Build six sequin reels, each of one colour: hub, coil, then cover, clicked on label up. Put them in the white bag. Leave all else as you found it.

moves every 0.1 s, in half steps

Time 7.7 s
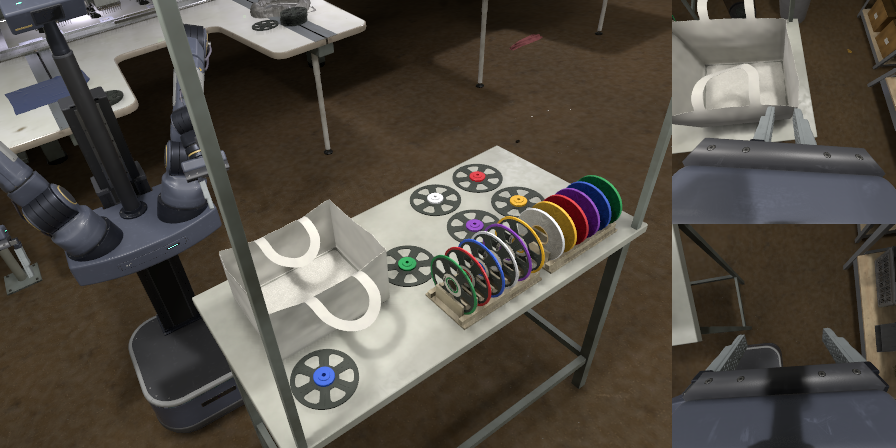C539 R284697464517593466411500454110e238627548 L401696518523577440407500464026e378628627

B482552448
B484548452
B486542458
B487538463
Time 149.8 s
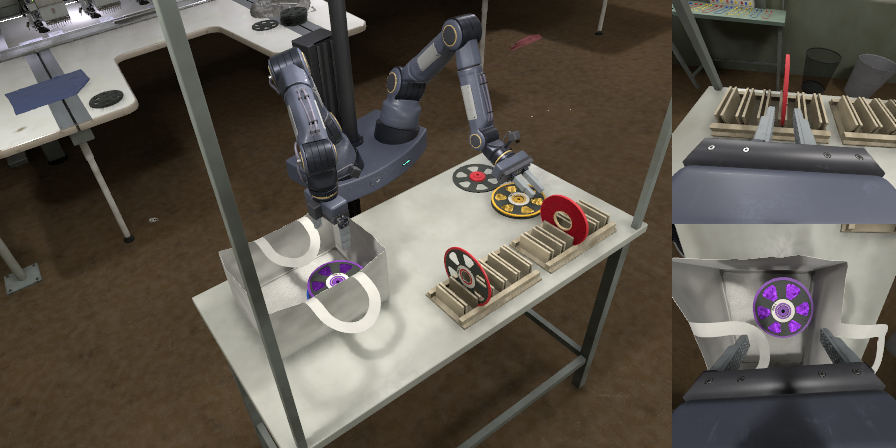C539 R471713498500600500562500421103e453633571 L616738552550537422416501446026e573646635

L525520462
L523518465
L516512477498500501481
L509504489
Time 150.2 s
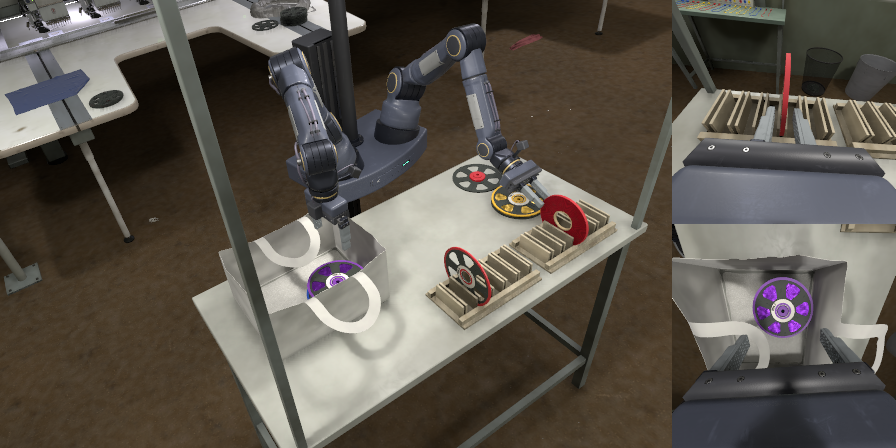C539 R471713498500600500562500421103e453633572 L620741546550537422416500446026e575652630

R501498504498500501460 L503498498500500500500
R508498509498500501460
R520498515500502500460
R546498529500504500500
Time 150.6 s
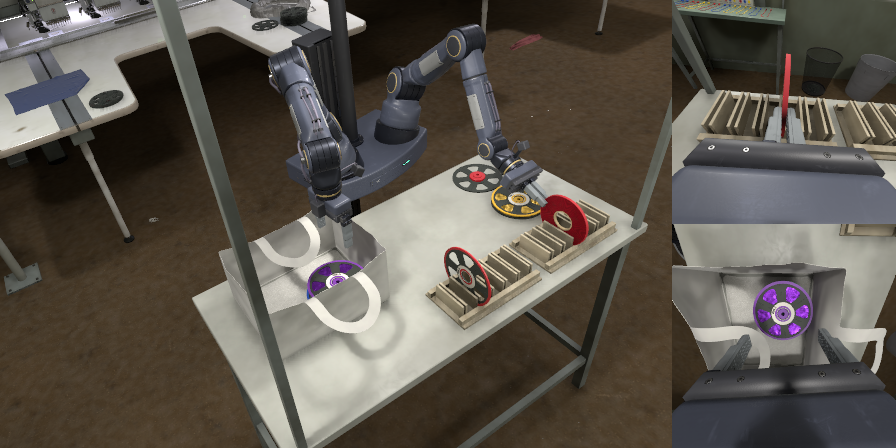C539 R474713499500600500561500421090e453633572 L620741546550537422416500446006e575652630

R568498543500506500460
R586500556500506500469 L499492503
R595504562500508500500 L499482506500500500497
R596512560500510500500 L493464514
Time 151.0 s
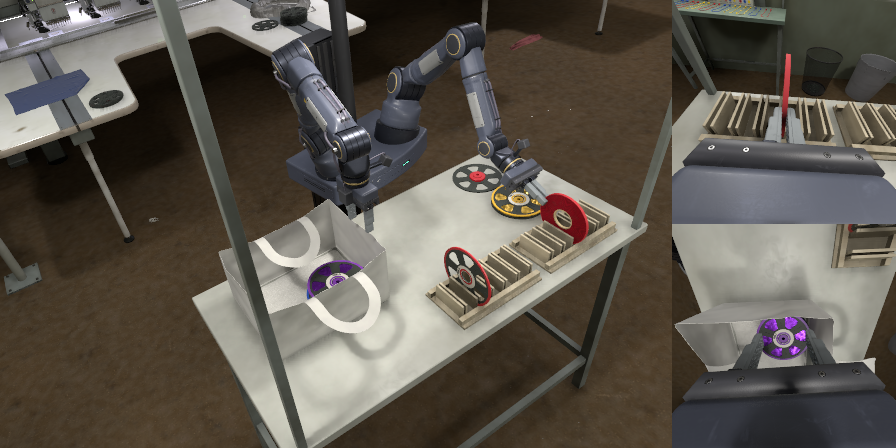C539 R489714509500600500557500418060e455631576 L620740546550538422416500446006e575651630

R597520562500510500500 L485448527
R596526563500508500500 L471438546498500501500
R596528563501508497500 L463436563498500504500
R595530562501510497500 L462444576496500512500
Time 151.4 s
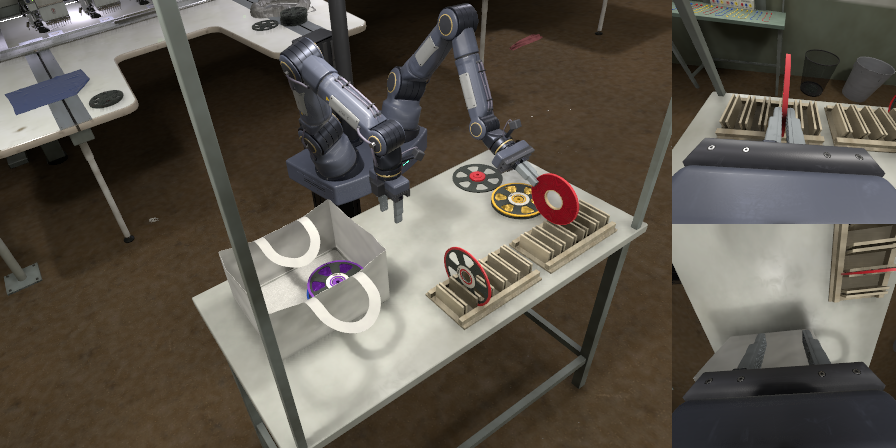C539 R512720522500600500551500414052e461630576 L614727556549538422416498446006e571641640

R597532562500510500500 L461452585496502522500
R596530560500508500500 L464462587494502531500
R596530560500508500500 L468466589493504536500
R595532562500510500500e569510499 L468468589494504541500
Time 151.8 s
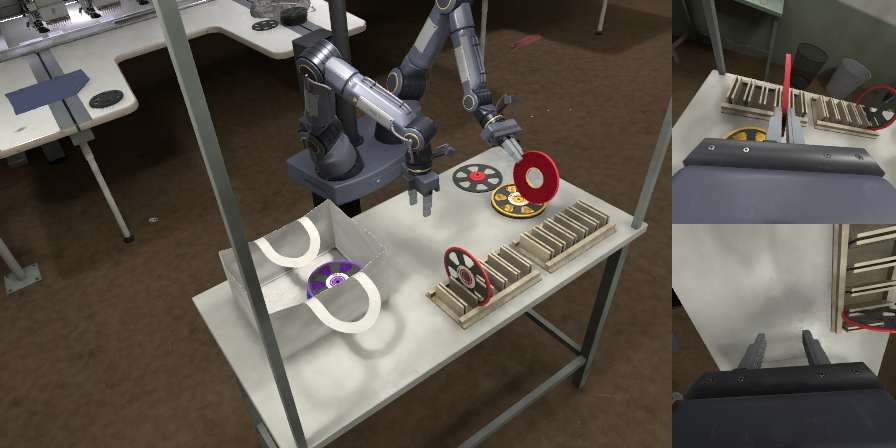C539 R529725533500600500546500411052e472632574 L608720571540544420417480448006e572631664

R594530560500510500500 L470468588494504541500
R586528556501508497500 L472470579493502536500
R576524548501506497500 L476474572494502533500
R567522542500506500500 L477478562494504531500
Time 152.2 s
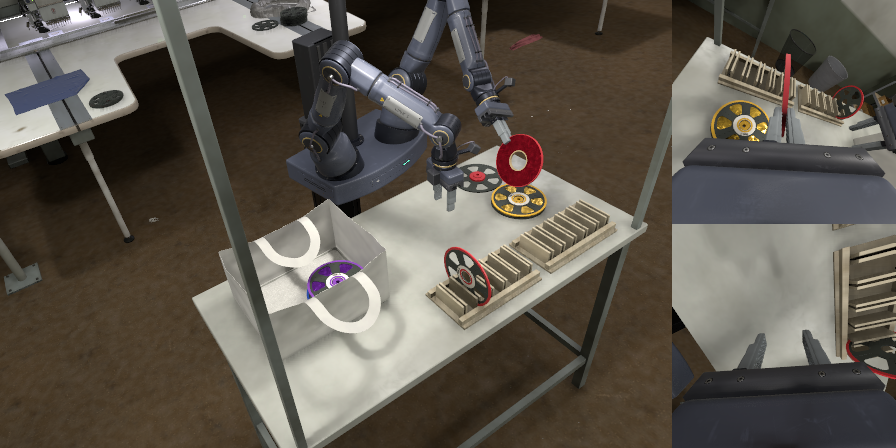C539 R549732545500600500540500409052e486635574 L601714589524550417425455451006e572628688

R564520541500506500500 L481482558495502528500
R560520539500506500500 L484486554495502525500
R559520537499506498500 L481494554495502525500
R573524547499506498500 L480516559494502531500
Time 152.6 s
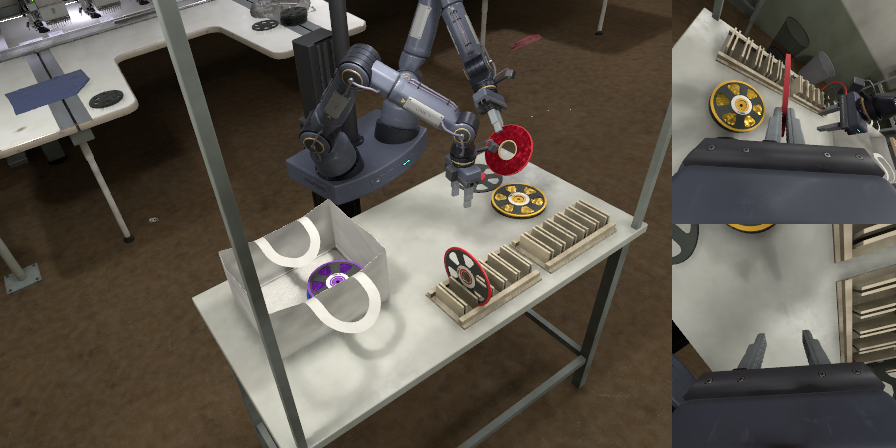C539 R563737553500600499536500407052e497639576 L598712601513551415434440454006e567627700

R586528556502508499500 L479538565494504538500
R595532559502510499500 L482558566494504541500
R595532559500510500500 L484568562494504541500
R596532560499508498500 L483572560492502542500
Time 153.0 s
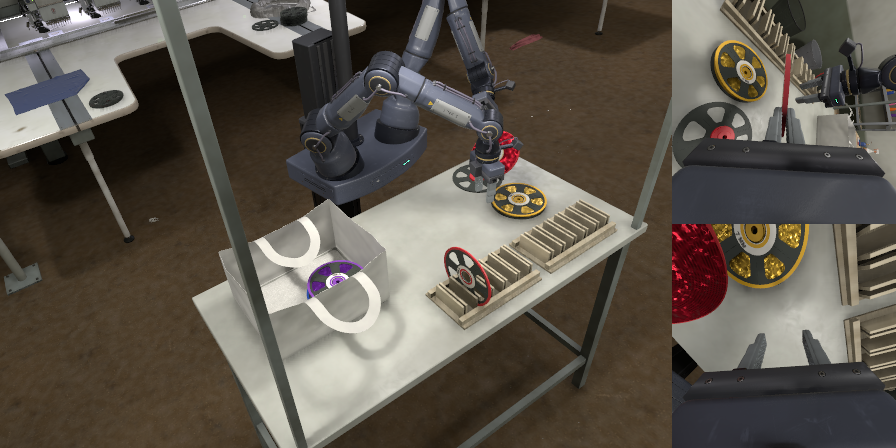C539 R583743565499600500530500405052e513647580 L595725614496548413453422459006e571630701

R594530560499508498500 L483570560494502541500
R590530558500508500500 L484570559494504541500
R591530557502508499500 L484570559494504538500
R586530553501508497500 L485566556493504536500
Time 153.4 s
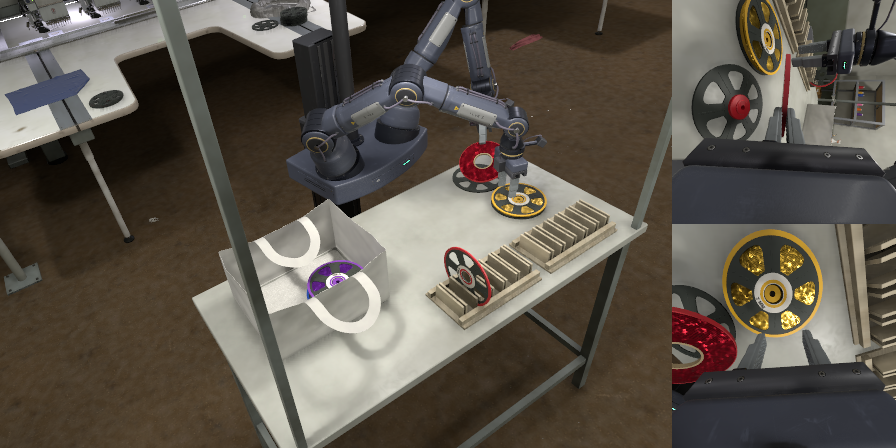C539 R600749575499600500525500403052e529661587 L592738625483542411474411463006e588640703

R572524546499508498500 L485554546495502532500
R548514532 L488538532497502524500
R528508517 L492522520499502513500
R512502507501502497500 L495510511
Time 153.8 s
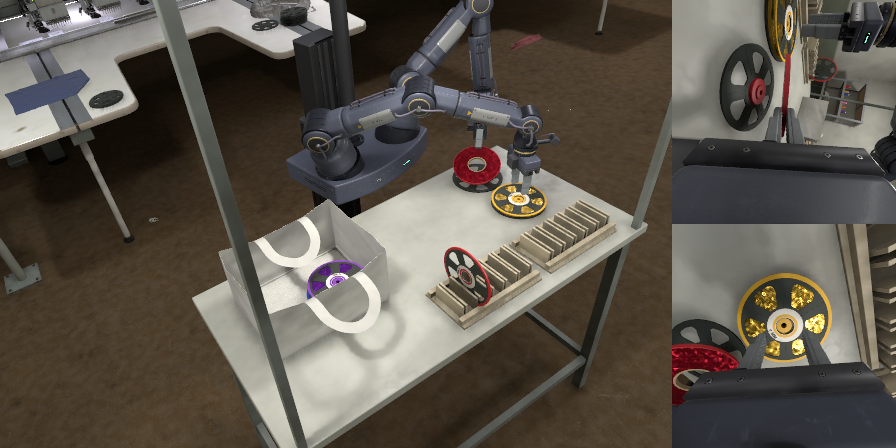C539 R612753582499600499522500402052e537672593 L590747633474536410490407466006e598650705

hold
L497498499500500500500
hold
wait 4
R494498499 L495496496
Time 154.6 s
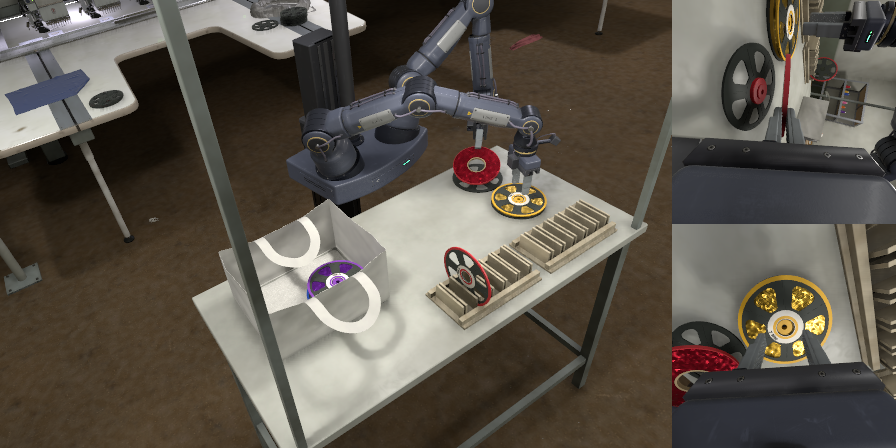C539 R612753583500600500521500402052e537673593 L590747633474536410490407465006e598651705

hold
hold
hold
R497512499500502500500
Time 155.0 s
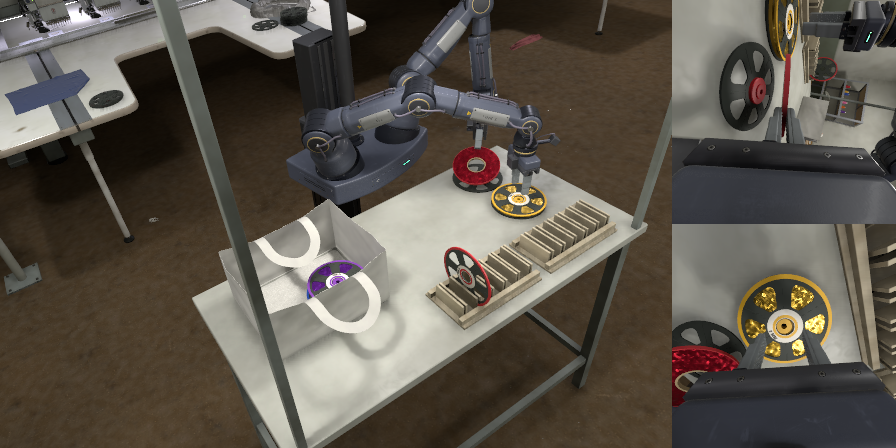C539 R612753582500600500521500402052e537672593 L590747632474536410490407465006e598650705

R498528497500504500500
R497542495500504500500
R497544495500504500500
R496534498
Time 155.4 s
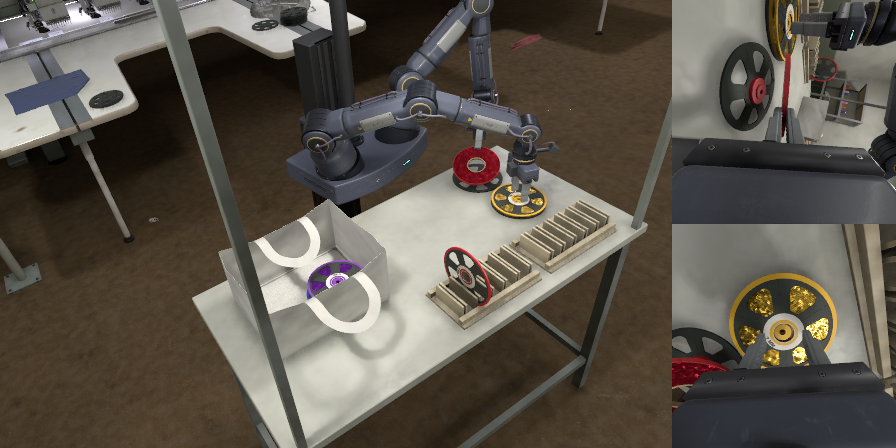C539 R612761582500600500518500402052e538676592 L590747632474536410490407465006e598650705

R497516499
R497506502
R496502505
R497502509
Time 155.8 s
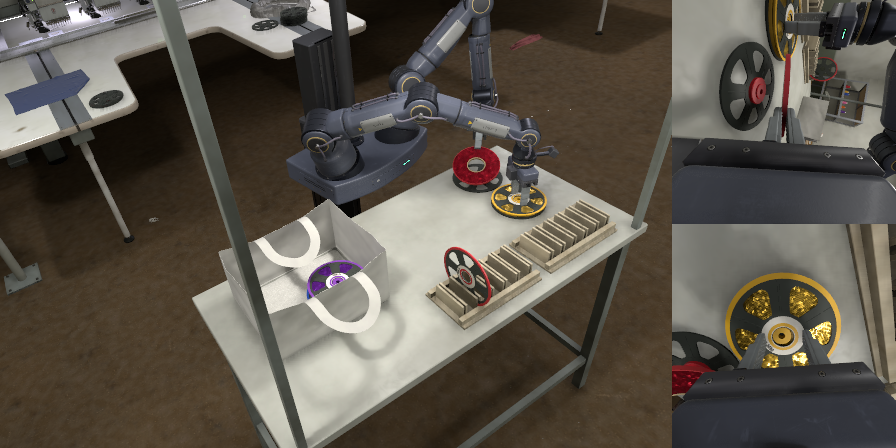C539 R612763581500600500518500402052e539677592 L590747632474536410490407465006e598650705

R497504509
R498504504
R498510501
R497520499
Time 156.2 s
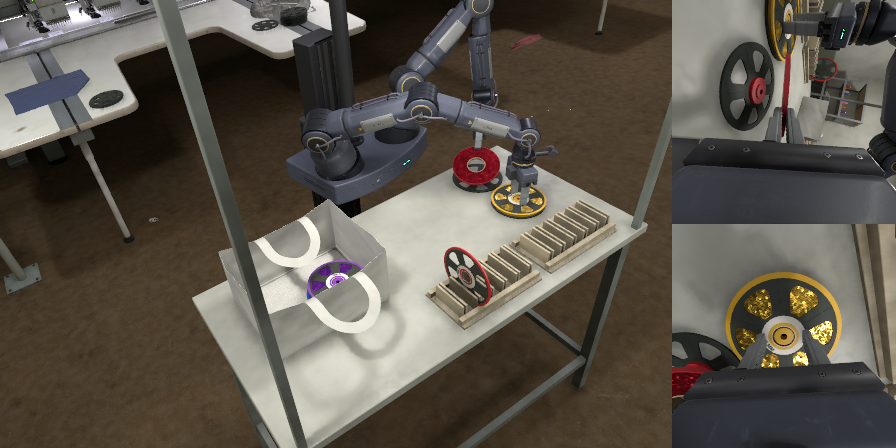C539 R612764583500600500518500402052e539677593 L590747632474536410490407465006e598650705

R497532499
R497536499
R497540499
R497540499
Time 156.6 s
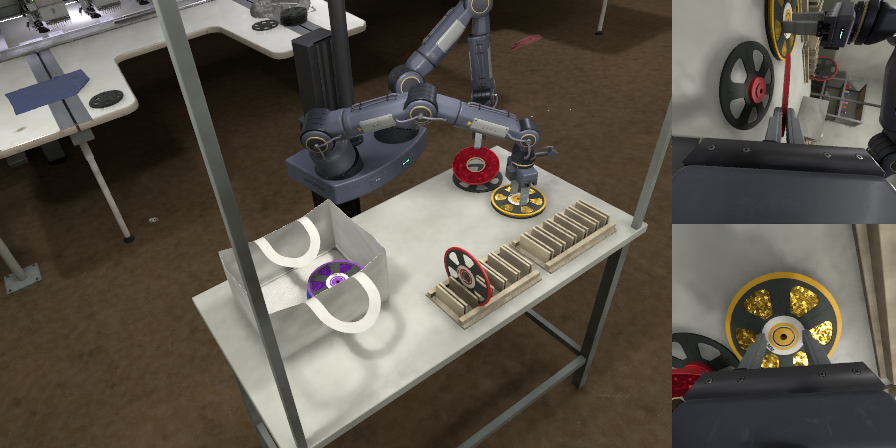C539 R612764583500600500518500402052e539678593 L589747633474536410490407465006e598651705

R497536499
R497516499
R497494499
R497474499
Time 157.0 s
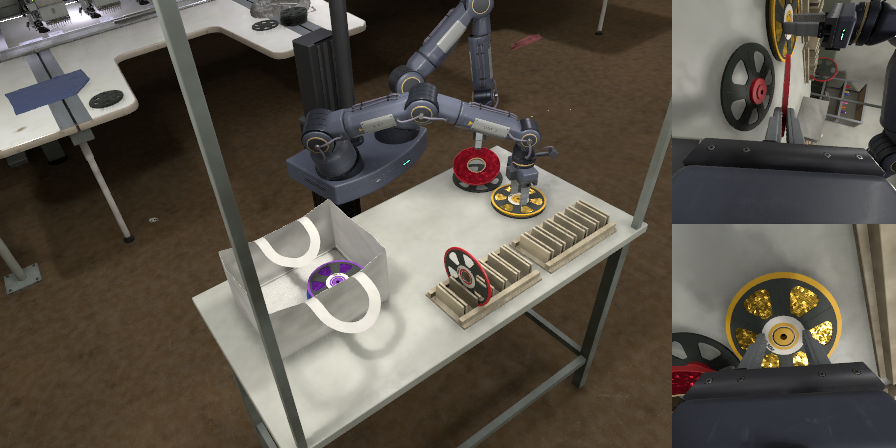C539 R612763583499600500518500402052e539678593 L590747632474536410490407465006e598651705

R497458499500500500540
R496462501501500497540
R497480502501500497540
R498492501500500500540
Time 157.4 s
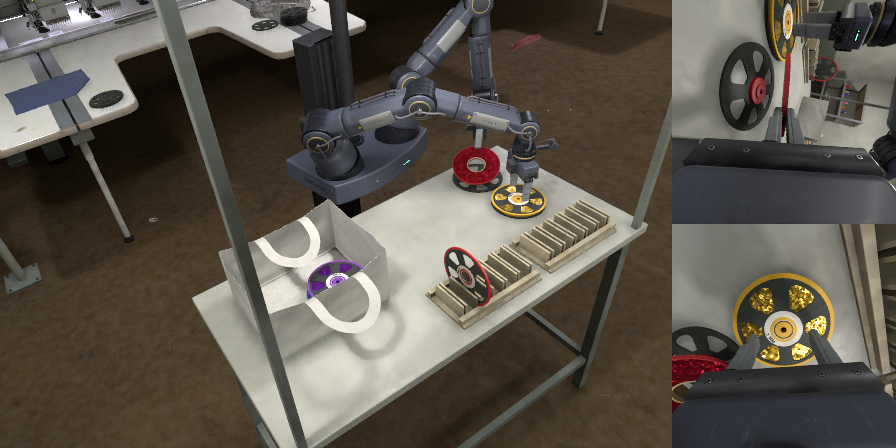C539 R612757583500600500518500402079e538674593 L590747632474536410490407465006e598650705

R498498501500500500538
hold
hold
R497498499
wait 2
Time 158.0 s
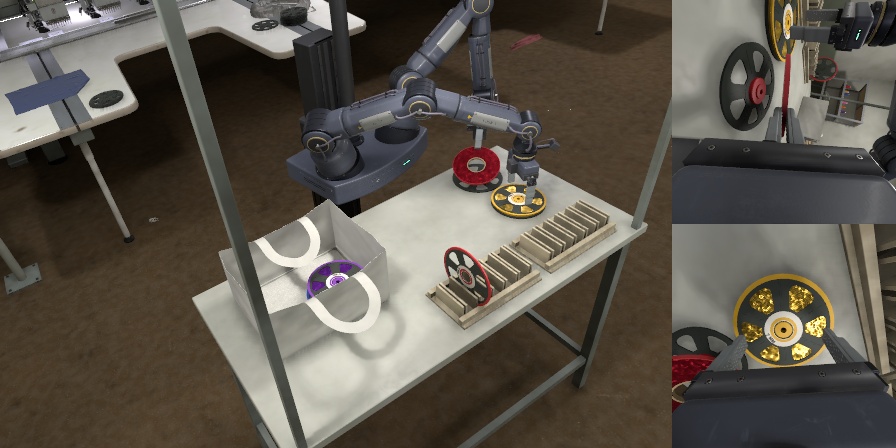C539 R612757582500600500518500402110e538674593 L590747632474536410490407465006e598650705

hold
L500504500
L503512501
L504518502
R497500499 L504522502
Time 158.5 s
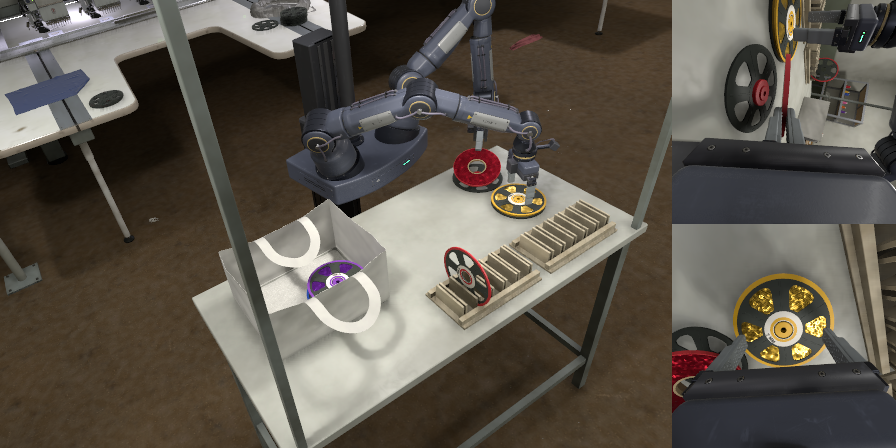C539 R612757582500600500518500402110e538674593 L591749633474536410490407465006e600653705

R497510499 L501518502
R498520501500502500500 L498512501500498500540
R498528501 L498504501500498500540
R497526499 L497502499498500501540
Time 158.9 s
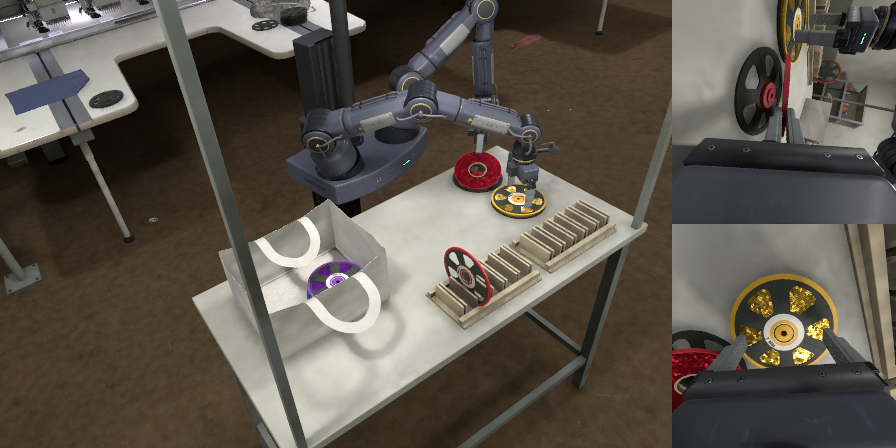C539 R612761583500600500517500401110e539676593 L591752633475536410490407465007e602655705

R497522499 L497500499497500499540
R497512499500500500476 L497500499499500498540
R497506499 L498498501500500500540
R497502499 L498498501500500500540
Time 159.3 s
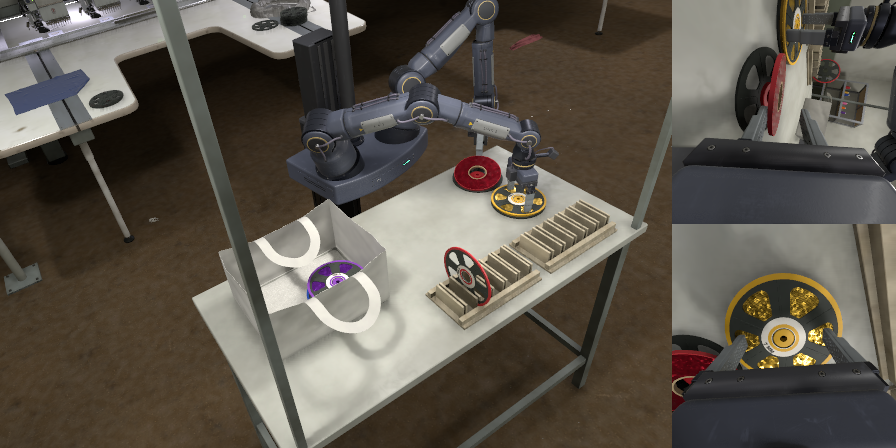C539 R612765583500600500517500401107e539678593 L591753633475535410490406466047e602656706

L497498499500500500540
L497498499500500500530
hold
hold
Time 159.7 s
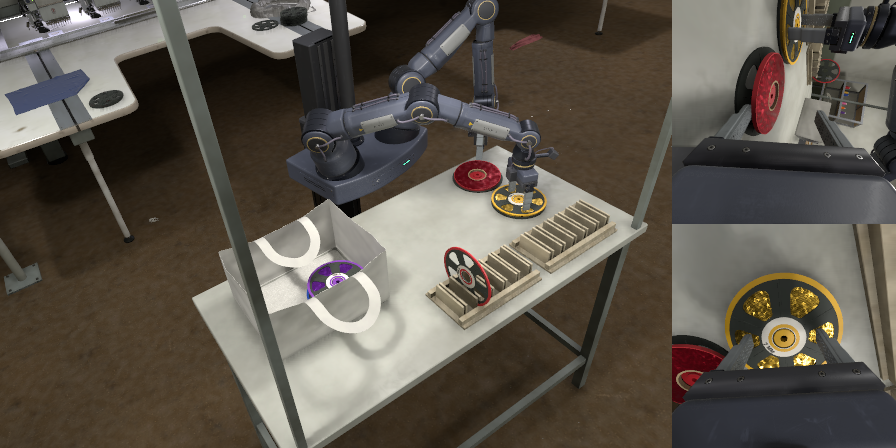C539 R612765582500600500517500401091e539678593 L591753633475535410491406466092e602656705

hold
R498498501500500500505
R496492501 L498500504
R494482499 L500498507
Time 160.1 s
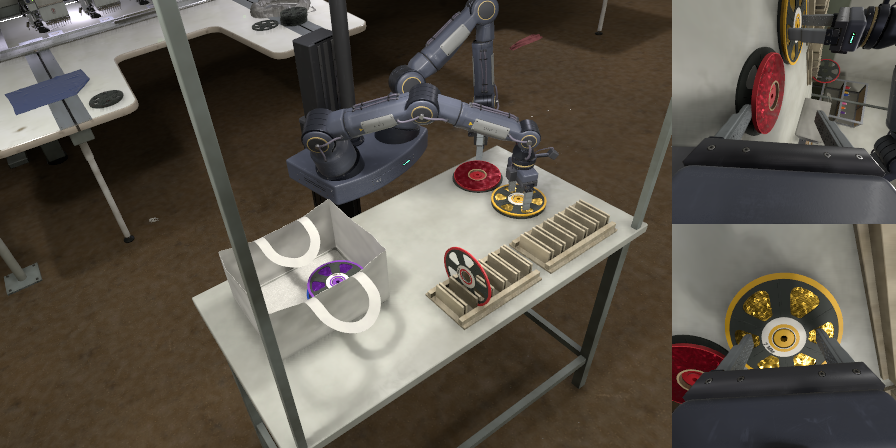C539 R612764582500600500517500401091e539678593 L591753633475535410491406466092e602656706

R491468497500498500500 L501492516
R487462495 L503482522
R467454484500496500500 L506468523501500497500
R448446470500494500500 L511456519502500492460
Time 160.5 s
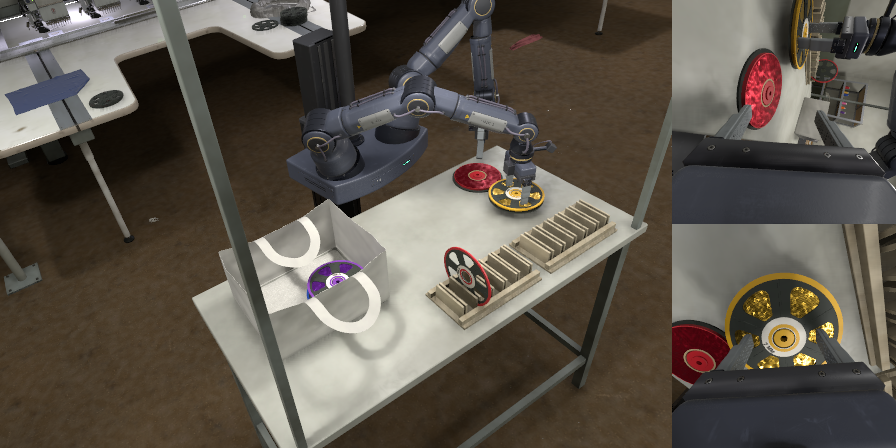C539 R608756580500600500519500402091e536672591 L593748637475536410489407466092e599652706

R428444457500494500500 L515454504503500483460
R417446452500492500500 L521460488505500475460
R411446447500490500500 L525468476508500468500
R410446445500490500500 L528472469509498463500
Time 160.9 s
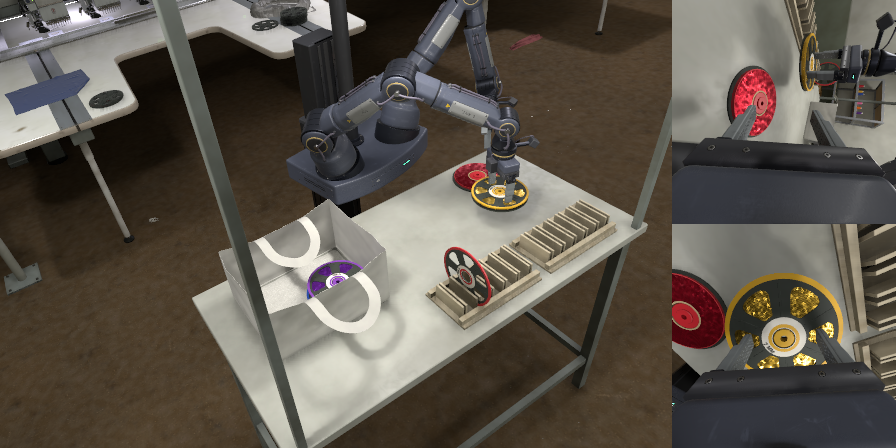C539 R591746570500600500525500403091e523655585 L598741635483544412472412462072e590642705

R408446446500492500500 L529476464508498461460
R412448448500492500500 L530478465508498461461
R411448447498490501500 L530476465508498461500
R412448448499490503500e429456488 L528476467509498463500
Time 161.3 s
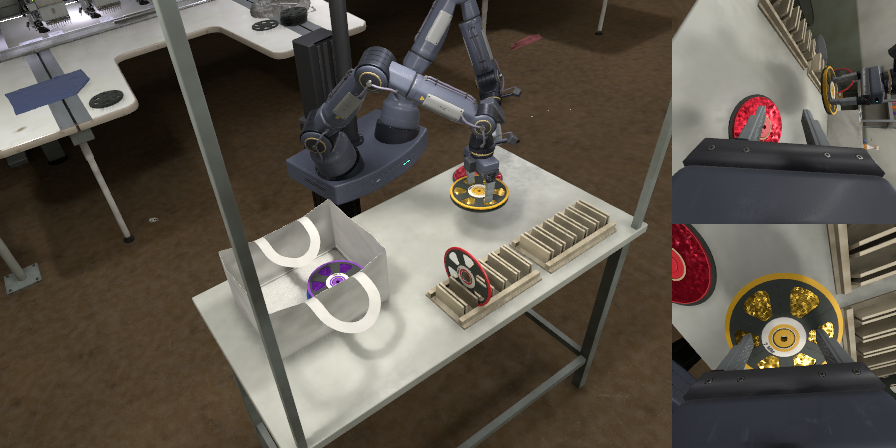C539 R573735559500600499532499405091e507643579 L604736627497551414450425457045e583636703

R408446446500490500500e426458490 L530474465509498463500
R410446445500492500500e423464489 L530474465508498461500
R410448445500492500500 L531474467509498460500
R412448448500492500500 L528476467509500463500
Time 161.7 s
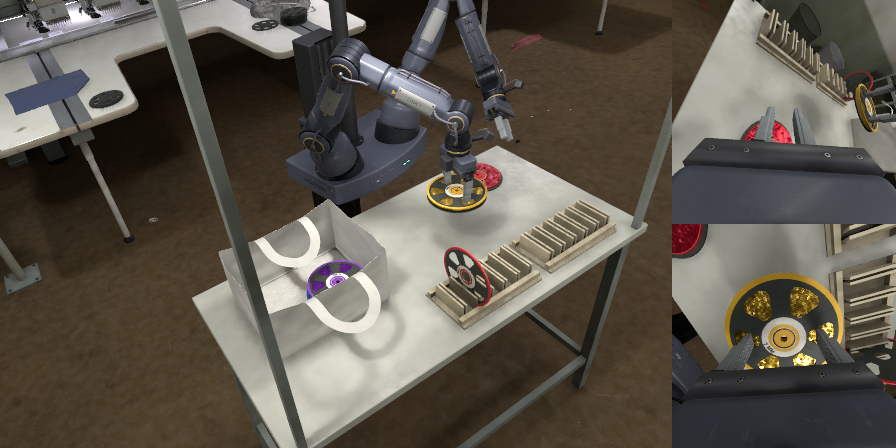C539 R555725548500600500537500407091e490635577 L611731620513555418432444452026e578633701

R411448447500490500500 L530474465508500461500
R411450447499490503500 L531474467508498461500
R411456447498492501500 L531472467508498461500
R408464446500492500500 L531472467508498461500
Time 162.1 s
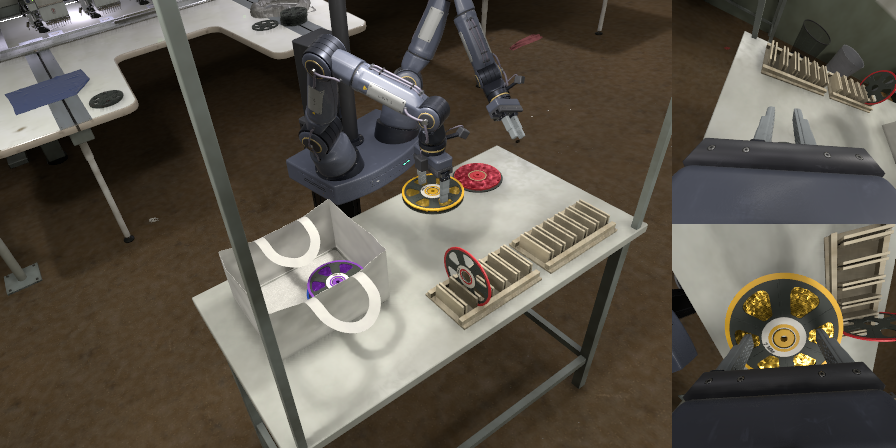C539 R539716538500600500543500410091e475631577 L617727613526555420421464450026e576632699

R404476444500490500500 L531472467508498461500
R405488441500490500500 L531472467509498463500
R402494441500492500500 L530474470510498464500
R403496442500492500500 L525476476508498468500
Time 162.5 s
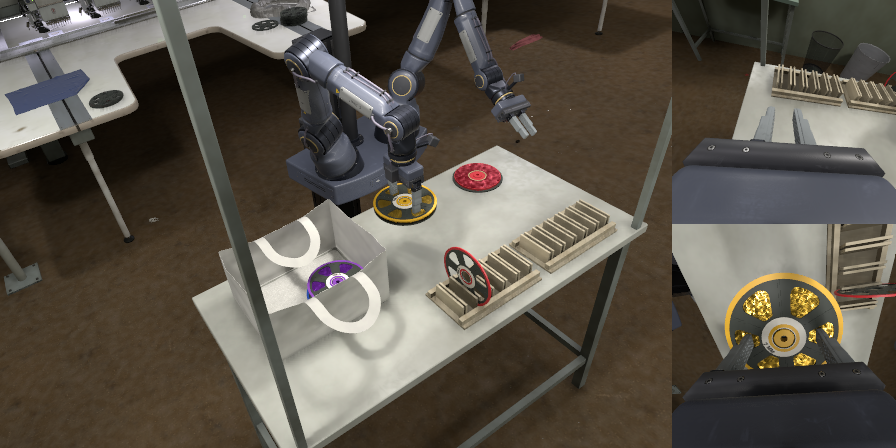C539 R516713525501600500549500413091e464629577 L624721605542550424415492447026e576630694

R401498443498492501500 L516482484504498478500
R400498442498492501500 L510488491503500486500
R400498442498490501500 L505494497500500493500
R403496442500490500500
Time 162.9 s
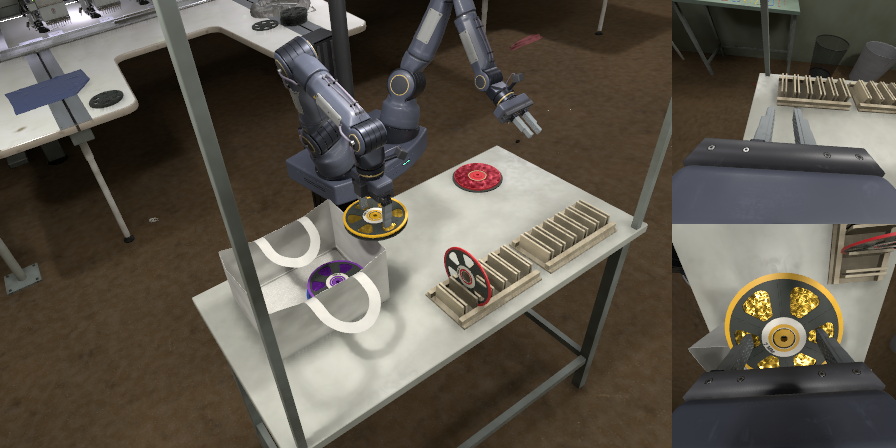C539 R496713513500600500555500417091e458630577 L626719603547547425415500447026e576630691

R400498442500490500500
R403498442500492500500
R411498447498492501500
R423498453498494501500
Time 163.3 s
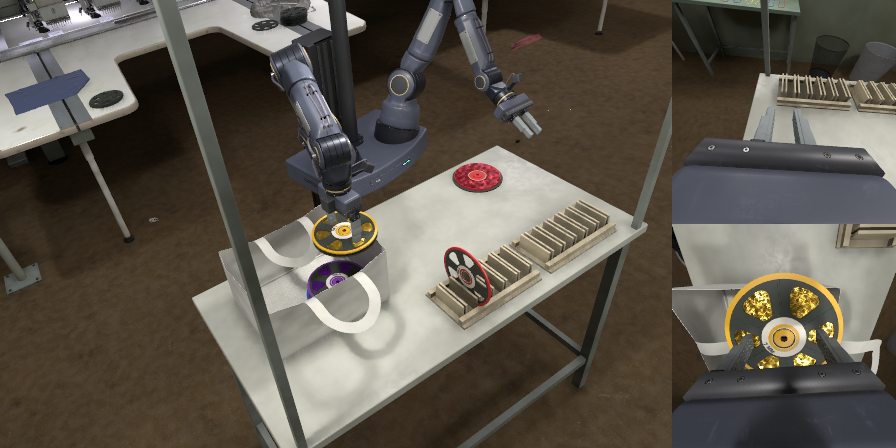C539 R477713501500600500560500420091e454632574 L626719603547547425415500447026e576630690

R445498469498496501500
R467498484500496500500
R487496495
hold
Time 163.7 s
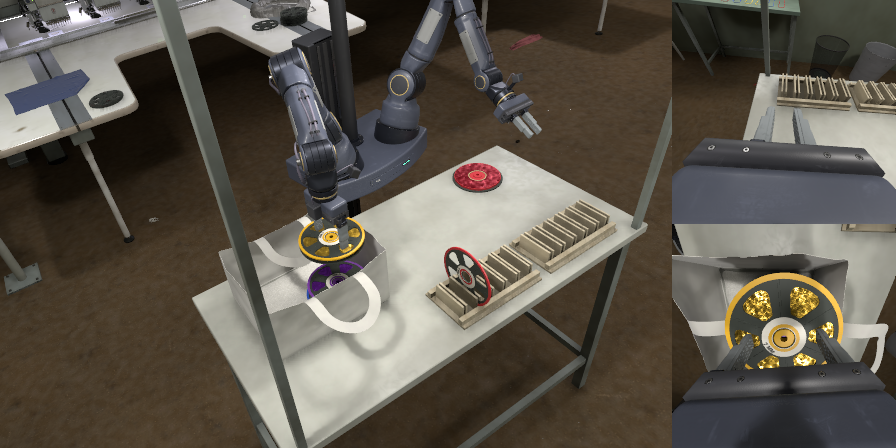C539 R470713497500600500562500422091e453633571 L626719603547547425415500447026e576630690

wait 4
L501500504
hold
hold
L499498503
hold
R499500503 L498498501
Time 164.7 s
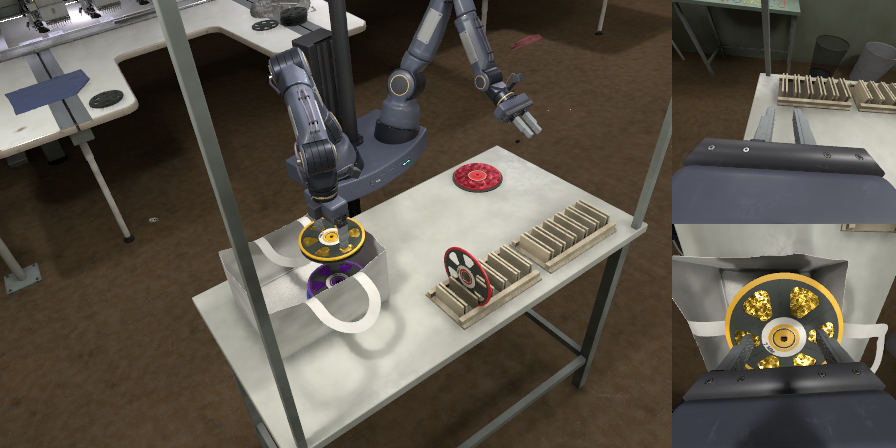C539 R470713497500600500562500422091e453633571 L626719604547547425415500447026e576630691

R499510503 L496496493
R499526503 L488494482497500499500
R499554503 L475490456495500496500
R498580501 L462488434492498496500
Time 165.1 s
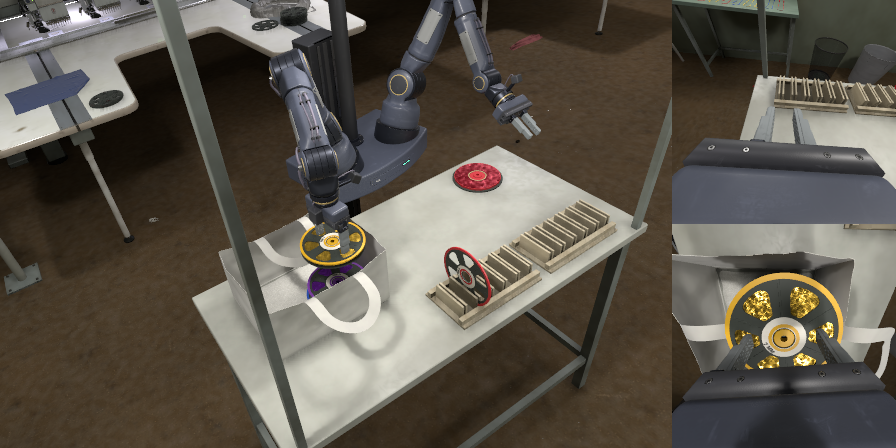C539 R471719498500600500562500422091e454634570 L624718599547545424415500447026e576630688

R498596501 L448488417491498494500
R498598501 L438492412492498496500
R499592503 L429500413495500496500
R499580503 L424508419
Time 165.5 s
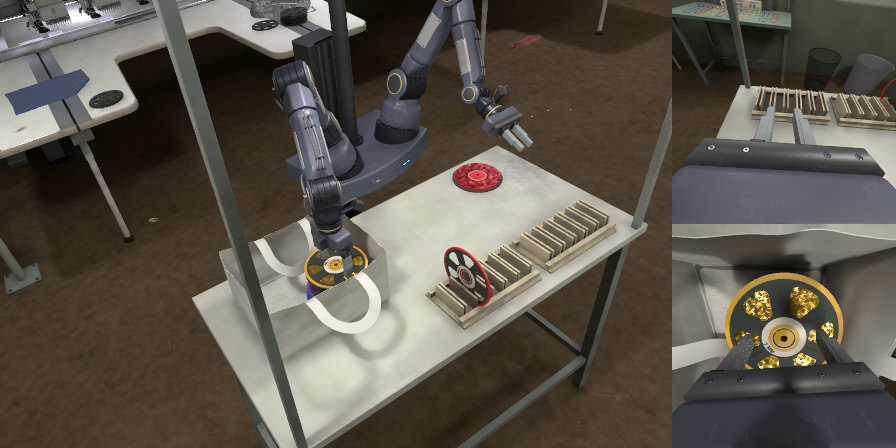C539 R470740497500600500562500422091e456639562 L611717581549540423416500446026e576631673

R499556503 L421514423
R499538503 L417516423
R501518502e512508492 L417518423e480520410
R499508503500500500512 L417518423499500498500e475524413
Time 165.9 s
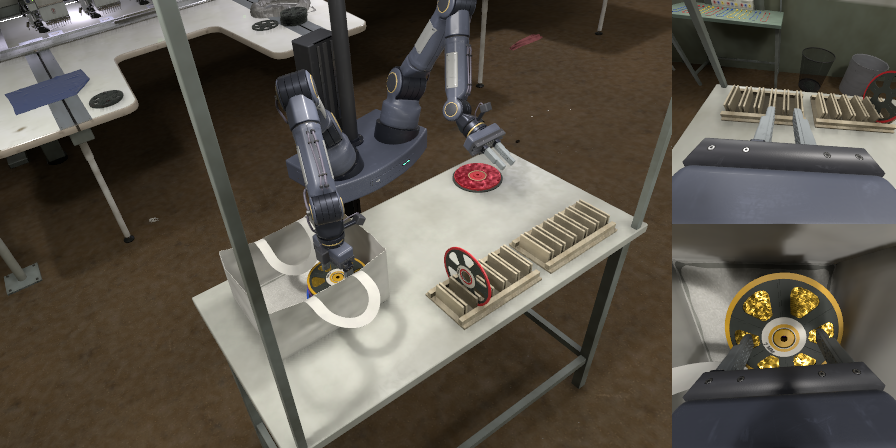C539 R470749497500600500562500422091e457643559 L595721564550539422416500446026e572633655

L420518424
R499500503 L419516422
L419516422498500501500
L419516422
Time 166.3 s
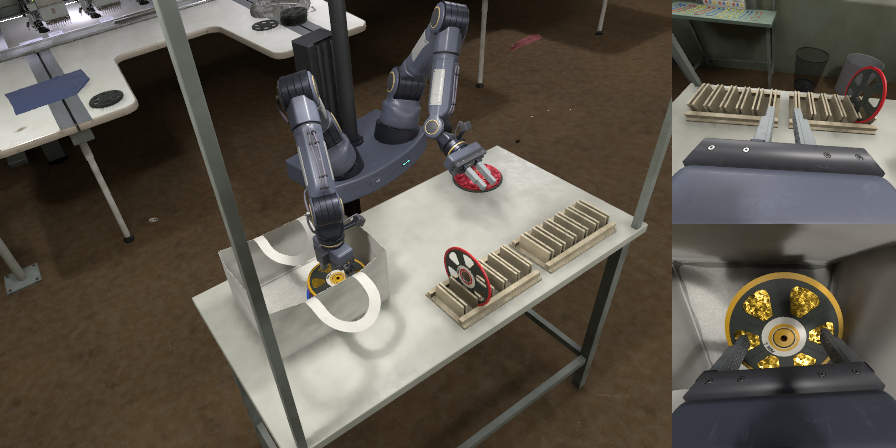C539 R470750497500600500562500422103e458643558 L580724550550539423416501446026e564639638

L417516423
L417516423499500498500
R501494504 L419518422
R501486504 L420516424
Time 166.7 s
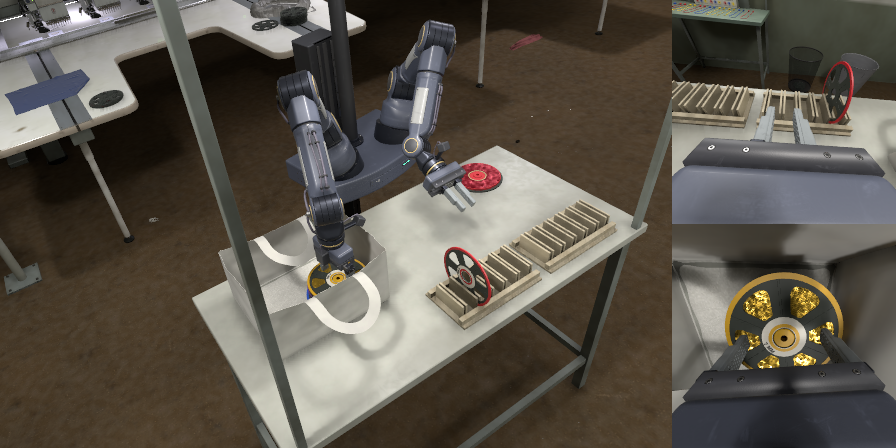C539 R470749497500600500562500422103e458643559 L561728531550538423416501446026e552647624

R501470502 L420516424e453552445
R501450502 L418516425
R499430503 L427514431
R499412503 L434512438
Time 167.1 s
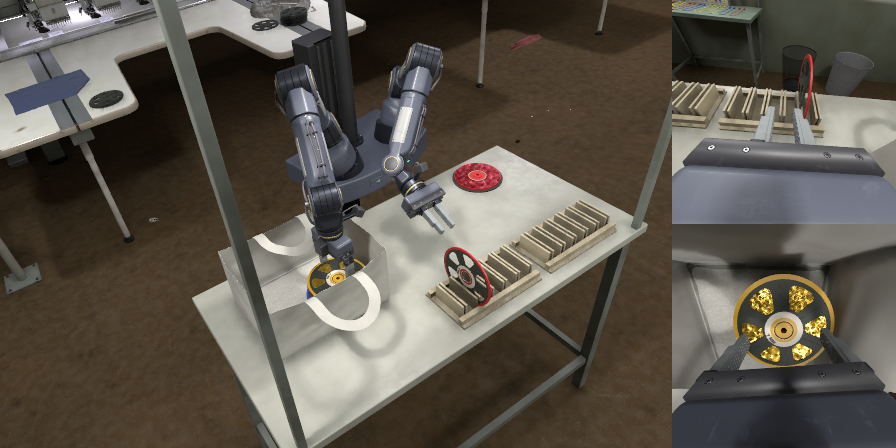C539 R470740497500600500562500422103e456639563 L544732515551538423416501446026e541658613

R501404504 L456506460
R502402503 L475504478
R502406503 L490500492
R499420503
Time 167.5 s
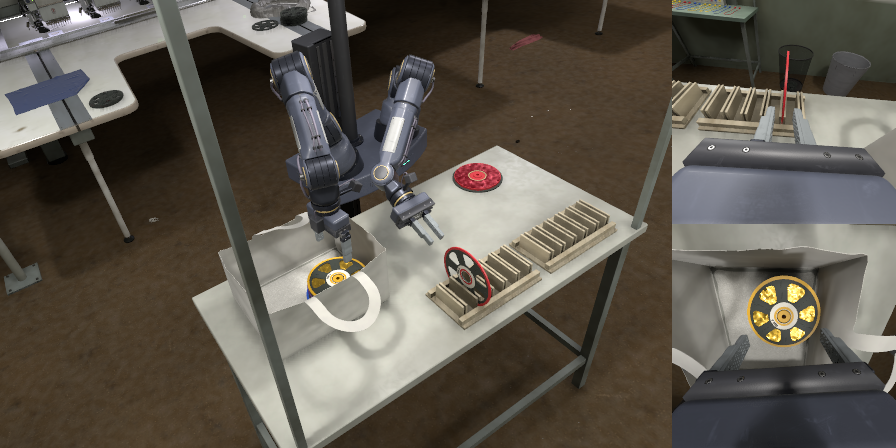C539 R471723497500600500562500422103e454634570 L538734509551538423416501445026e537663610

R499444503
R499468503
R501486502 L501498502497500499500
hold
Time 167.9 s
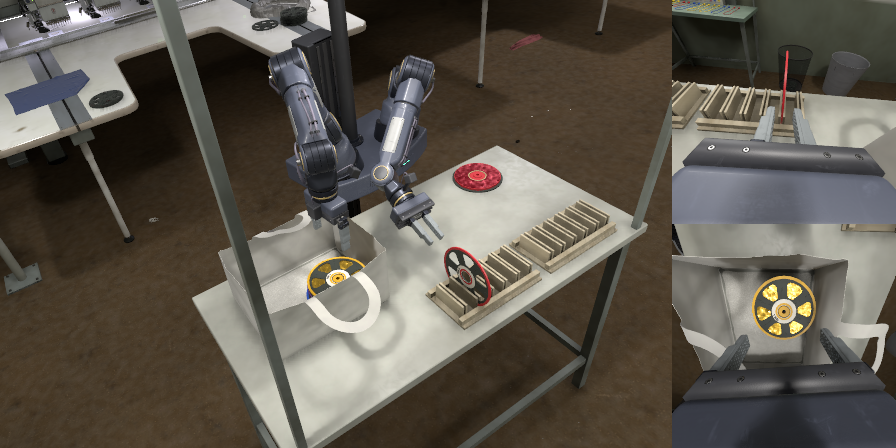C539 R470713497500600500562500422103e454633571 L538734509550538422416500446026e537663610

L499498503
hold
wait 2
R501498504
R502498506 L502496503
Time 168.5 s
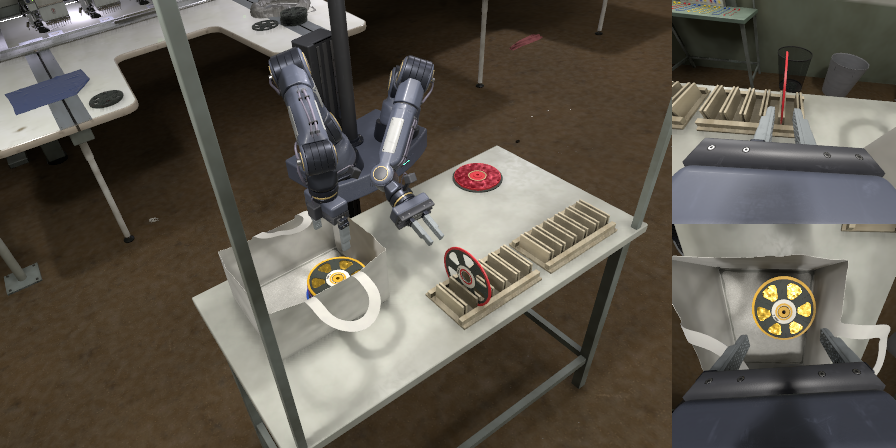C539 R471713498500600500562500422103e454633571 L537734509550537422416500446026e536663610

hold
hold
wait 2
L506504494
L513508484500502500500
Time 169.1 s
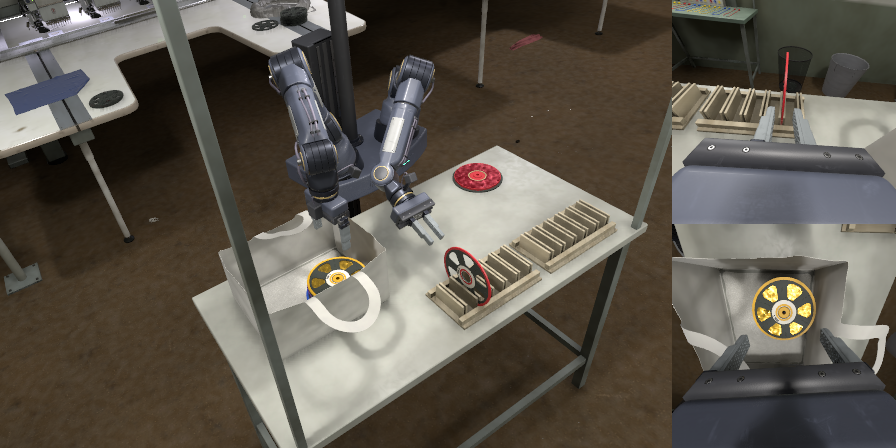C539 R471713498500600500562500422103e454633572 L538734508550537422416500446026e537664610

R502498503 L523514470
L527516465
L525518469
L517512479500500500474
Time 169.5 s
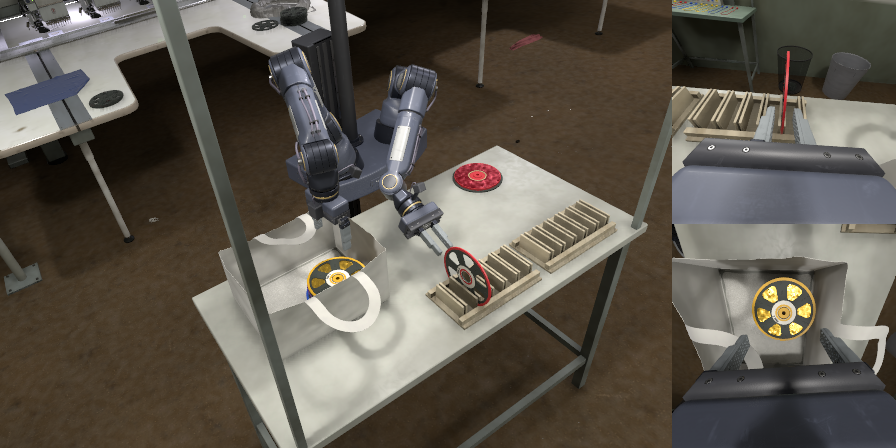C539 R471713498500600500562500422103e454633572 L542737502550537422416500446026e538670607

L508502490
hold
hold
hold
